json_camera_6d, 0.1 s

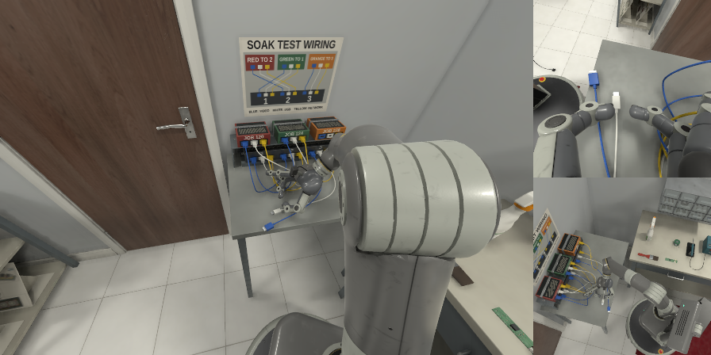R 56 88 657, -65 63 42, -29 -72 63, 21, tips 0 -23 158, 30 125 157, 0 21 160, -30 125 157. Base. Head 17 41. Camera 559, 1 -74 -67
{"arm": {"position": [0.056, 0.088, 0.657], "rotation": [-0.704, -0.290, -0.648, -0.286, -0.720, 0.633], "gripper": 0.021, "thumb": [0.000, -0.023, 0.158], "index": [0.030, 0.125, 0.157], "middle": [0.000, 0.021, 0.160], "ring": [-0.030, 0.125, 0.157]}, "base": [0.000, 0.000, 0.000], "head": [0.289, 0.721]}

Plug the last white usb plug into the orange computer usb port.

{"arm": {"position": [0.056, 0.094, 0.663], "rotation": [-0.699, -0.280, -0.658, -0.305, -0.716, 0.628], "gripper": 0.022, "thumb": [0.000, -0.024, 0.158], "index": [0.030, 0.125, 0.157], "middle": [0.000, 0.022, 0.160], "ring": [-0.030, 0.124, 0.157]}, "base": [0.000, 0.000, 0.000], "head": [0.288, 0.721]}
